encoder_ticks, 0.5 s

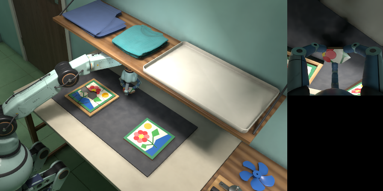R joints 21 44 35 5 88 69, 631 -226 36, 0 0 -100, 0 -100 0, 48, tips 0 -32 137, 28 15 134, -28 15 134. Torso joints 13. Base. Camera -301 -1050 1178, 58 44 -69, 66 -75 7
2291,2551,2449,2106,3046,2831,48,0,-32,137,28,15,134,-28,15,134,13,0,0,2048

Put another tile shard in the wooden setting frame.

2292,2556,2419,2106,3071,2832,33,0,-25,134,16,11,130,-16,10,129,13,0,0,2048
